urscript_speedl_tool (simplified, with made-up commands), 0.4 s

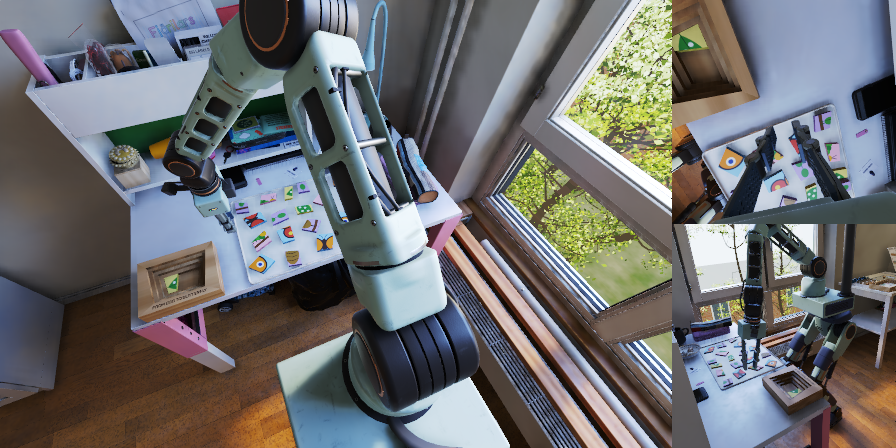R -289 646 462, -5 98 17, -31 -17 93, 30. Base. Head -22 55. Camera 728, 0 82 57, 100 0 0

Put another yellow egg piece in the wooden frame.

speedl(in_tool([-0.147, 0.096, 0.018, 0.14, -0.21, 1.45]), a=5)
rq_move(200)
set_base([0.000, 0.000, 0.000])
set_head([0.00, 0.00])
